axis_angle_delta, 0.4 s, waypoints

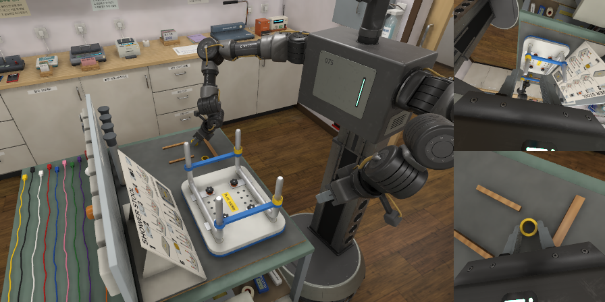R 429 -527 26, 30 -49 -82, -86 -51 0, 32. L 460 270 359, -9 -57 -82, 99 -16 0, 45. Base. Camera 937 553 876, -43 -67 -61, -84 54 -1

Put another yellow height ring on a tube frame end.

right position: 4.4 7.4 12.2; rotation: -0.01 0.00 1.00 16.0; gripper: 0.0
left position: 0.0 0.0 0.0
base: 0.0 0.0 0.0
